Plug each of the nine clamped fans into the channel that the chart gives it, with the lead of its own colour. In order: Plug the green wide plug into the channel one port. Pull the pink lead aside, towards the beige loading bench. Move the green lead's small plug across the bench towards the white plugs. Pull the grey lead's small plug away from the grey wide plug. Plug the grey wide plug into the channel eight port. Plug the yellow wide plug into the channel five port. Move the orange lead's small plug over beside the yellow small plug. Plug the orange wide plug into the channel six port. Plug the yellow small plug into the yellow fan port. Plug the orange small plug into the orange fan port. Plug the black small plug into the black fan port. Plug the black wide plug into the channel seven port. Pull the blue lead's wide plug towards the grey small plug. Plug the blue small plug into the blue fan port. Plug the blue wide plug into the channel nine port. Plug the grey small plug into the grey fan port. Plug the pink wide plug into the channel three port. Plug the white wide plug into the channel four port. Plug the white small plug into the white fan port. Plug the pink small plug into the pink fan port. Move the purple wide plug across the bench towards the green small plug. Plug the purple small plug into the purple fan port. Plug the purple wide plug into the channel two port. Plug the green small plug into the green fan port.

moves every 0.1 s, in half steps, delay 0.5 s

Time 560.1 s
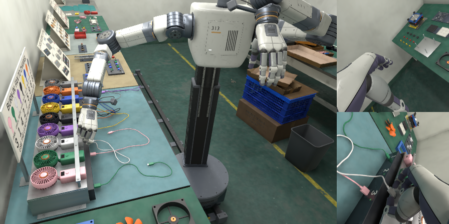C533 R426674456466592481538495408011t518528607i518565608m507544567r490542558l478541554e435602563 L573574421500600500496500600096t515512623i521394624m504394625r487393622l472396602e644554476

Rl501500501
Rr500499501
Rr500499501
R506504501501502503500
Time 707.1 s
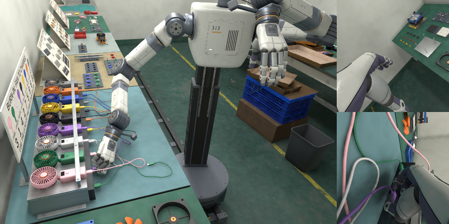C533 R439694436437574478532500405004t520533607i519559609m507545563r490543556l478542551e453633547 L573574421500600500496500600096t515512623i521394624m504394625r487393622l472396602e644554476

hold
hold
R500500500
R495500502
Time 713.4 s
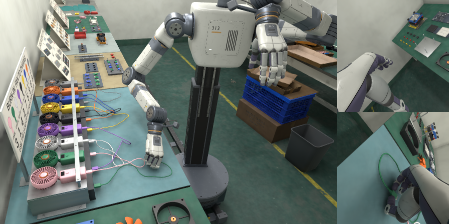C533 R495699449469595490530499405005t517530606i519557607m507543574r490540566l479539559e466644551 L573574421500600500496500600096t515512623i521394624m504394625r487393622l472396602e644554476

Rt501512495i502489494l501500497
R500506504m500500497r500500497
R502502505t501511494i501487493m500500497r500500497l501501498
R502496505m500500497l501501498
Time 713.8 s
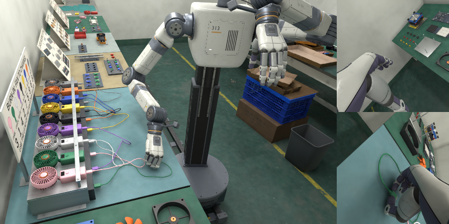C533 R495698449469595489530499405005t517529606i519555608m507543574r490540566l479539559e466644551 L573574421500600500496500600096t515512623i521394624m504394625r487393622l472396602e644554476

R501490503m500500497r500500497l500500498
R498476499t501509495i502487493m500500497l500500498
R500464500t500505497i502491495m500500497r500501497l500500498
R500466500t500503497i501492495m500500497l500501498
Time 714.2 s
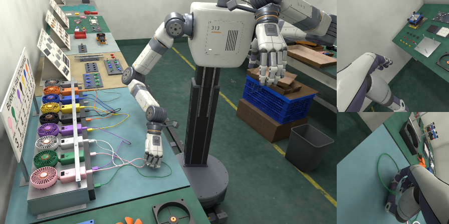C533 R494698449469595489530499405001t518533606i522556608m507543571r490540563l479539557e465644551 L573573421500600500496500600096t515512623i521394624m504394625r487393622l472396602e644554476

R502480501m500500497r500501498l500501498
Rm500501498r500501498
Rl500501499
hold
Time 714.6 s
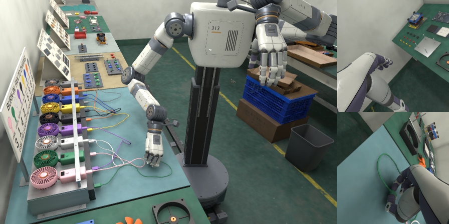C533 R495695450469595490530500405001t518533607i521556609m507544566r490540559l479540553e464643551 L573574421500600500496500600096t515512623i521394624m504394625r487393622l472396602e644554476

R496496498t500504497r499502499
R485478500
R472454499497500501500i501491495
R453438497497498503500
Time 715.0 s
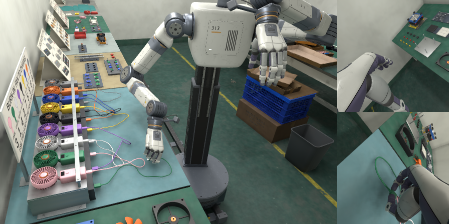C533 R495692450469595490530500405001t518533607i519556609m507544563r490541557l478541551e463642551 L573574421500600500496500600096t515512623i521394624m504394625r487393622l472396602e644554476

R440432493497498503500
R424438489497496503500
R418448484496496500500
R411460479495496502500
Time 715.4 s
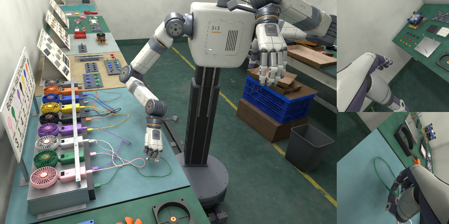C533 R493689450469595490530500405002t518533607i519556609m507544563r490543556l478542551e463642550 L573574421500600500496500600096t515512623i521394624m504394625r487393622l472396602e644554476

R408466475495498502500
R406476474497498503500
R406484474495498502500
R405494472495498502500
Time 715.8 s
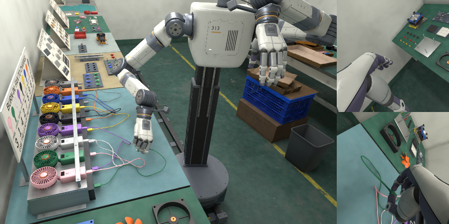C533 R481677448468594487532498405002t518533607i518556609m507544563r490543555l478542551e453633551 L573574421500600500496500600096t515512623i521394624m504394625r487393622l472396602e644554476

R406502470495498502500t500505497
R406508470
R410512472497498501500t500507496i502489494
R423514475497498501500t500508495i502488493
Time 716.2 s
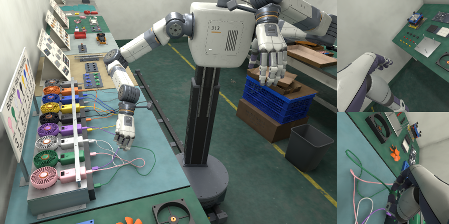C533 R464671444467593484533496406002t518533607i518556609m507544563r490543555l478542551e444622551 L573574421500600500496500600096t515512623i521394624m504394625r487393622l472396602e645554476

R444516482t500510494i503487491
R470510489t501511493i502486490
Rt501509494i499487491
R498500499t502505497i501491494m500501499
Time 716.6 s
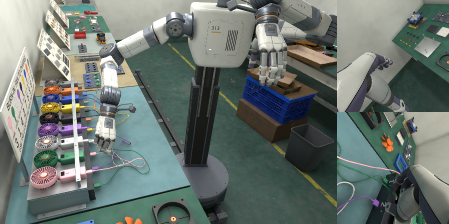C533 R446672438466592481535493406002t518533607i518556609m507544563r490543556l478542551e440614549 L573574421500600500496500600096t515512623i521394624m504394625r487393622l472396602e644554476

Rt501504497i502491495
Rt500504497
hold
hold
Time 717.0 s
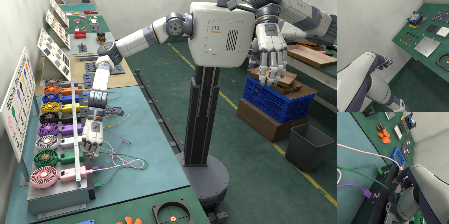C533 R436674435466592480536493407002t517533607i519556609m507544563r490543556l478542551e439611546 L573574421500600500496500600096t515512623i521394624m504394625r487393622l472396602e644554476

R498500499
R496500500
hold
R496500500
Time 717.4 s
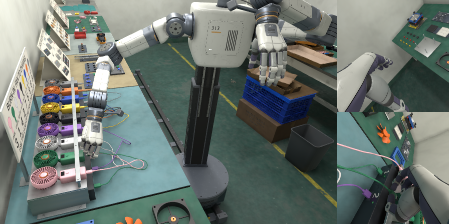C533 R436674435466592480535493407002t518533607i520556609m507545562r490543556l478542551e439612546 L573574421500600500496500600096t515512623i521394624m504394625r487393622l472396602e644554476

hold
R496500498
hold
hold
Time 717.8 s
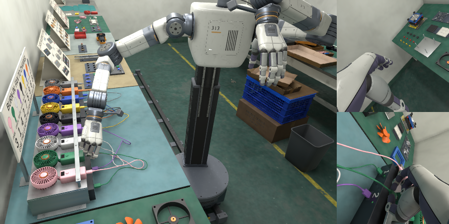C533 R435674435466592480535493407002t518533607i520556609m507545562r490543556l478542551e439611546 L573574421500600500496500600096t515512623i521394624m504394625r487393622l472396602e644554476

R498502499
R496502500
R496500500t501506496i501489493
Rt501508496i501488492
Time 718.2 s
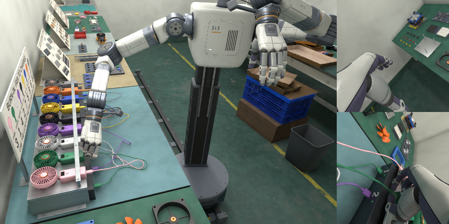C533 R435674435466592480535493407002t518533607i520556609m507545562r490543556l478542551e439611546 L573574421500600500496500600096t515512623i521394624m504394625r487393622l472396602e644554476

R498498499t501510495i501486491
R499500497t501511494i502485490
Rt501513493i503484489
R496502498t501514492i503483488
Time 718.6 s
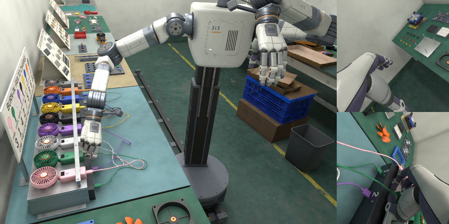C533 R435674435466592480535492407002t518533607i520556609m507545562r490543556l478542551e439611545 L573574421500600500496500600096t515512623i521394624m504394625r487393622l472396602e644554476

hold
R495500502
R493500501
hold
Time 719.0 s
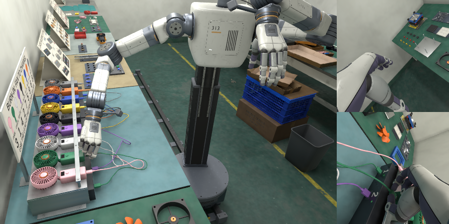C533 R435674434466592480536493407002t518533607i519556609m507545562r490543556l478542551e439611545 L573574421500600500496500600096t515512623i521394624m504394625r487393622l472396602e644554476

R492500499
hold
hold
hold
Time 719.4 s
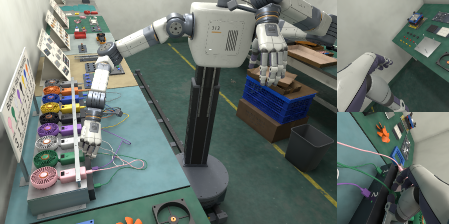C533 R435674434466592480536492407002t519533607i519556609m507545562r490543556l478542551e439611545 L573574421500600500496500600096t515512623i521394624m504394625r487393622l472396602e644554476

R492502499507502503500t500515491i504482487
R495502498515504505500
R493502497519506506500
R493502497515506505500
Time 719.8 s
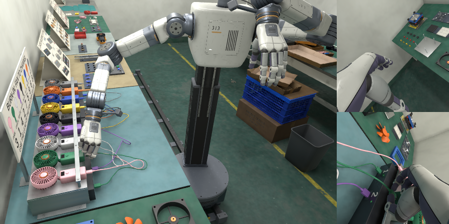C533 R435674434466592480536493407002t519533607i519556609m507545562r490543556l478542551e439611545 L573574421500600500496500600096t515512623i521394624m504394625r487393622l472396602e644554476

R491502500500500500500
R490500502488494497500
R490500502494498499500
R491500500505504502500
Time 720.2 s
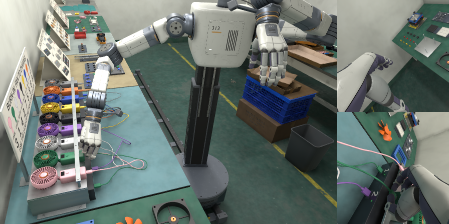C533 R435674434464592486534499406002t519533607i518556609m507545562r490543556l478542551e439612543 L573574421500600500496500600096t515512623i521394624m504394625r487393622l472396602e644554476

hold
R491502500500500500500
hold
hold
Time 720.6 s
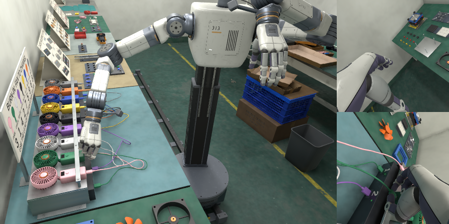C533 R434674434464592485535498406002t519533607i518556609m507545562r490543556l478542551e439612543 L573574421500600500496500600096t515512623i521394624m504394625r487393622l472396602e644554476

hold
hold
R496500500
R500500500t498512494i503486490
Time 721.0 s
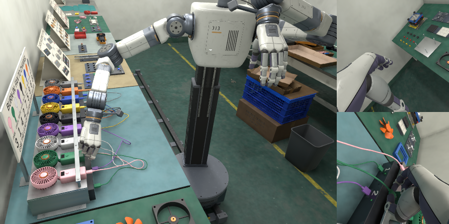C533 R434674434463592487534501406002t520533607i519556609m507545562r490543556l478542551e440612542 L573574420500600500496500600096t515512623i521394624m504394625r487393622l472396602e644554476

Rt499504498i501495497
Rt500499500i500501500
Rt500496500i499503500
Rt500494500i499505500
